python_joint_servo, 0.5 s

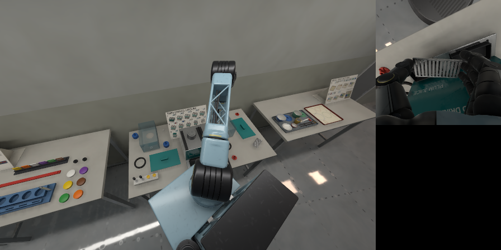R joints 49 66 -7 140 -14 -29 -81, 242 -273 111, 3 -3 -100, 74 67 0, 116, tips 0 -73 176, 30 58 178, 0 66 178, -30 66 178. Torso joints 752. Base. Camera 0 156 1158, 49 -39 -78, -62 -79 0
arm.servo_j([0.847, 1.144, -0.122, 2.441, -0.246, -0.498, -1.409])
arm.gripper.move(0.116)
arm.move_thumb(0.000, -0.073, 0.176)
arm.move_index(0.030, 0.058, 0.178)
arm.move_middle(0.000, 0.066, 0.178)
arm.move_ring(-0.030, 0.066, 0.178)
torso.move(0.752)
base.move(0.000, 0.000, 0.000)

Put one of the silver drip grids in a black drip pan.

arm.servo_j([0.707, 1.202, 0.011, 2.421, -0.028, -0.529, -1.842])
arm.gripper.move(0.101)
arm.move_thumb(0.000, -0.064, 0.177)
arm.move_index(0.030, 0.059, 0.178)
arm.move_middle(0.000, 0.061, 0.178)
arm.move_ring(-0.030, 0.059, 0.178)
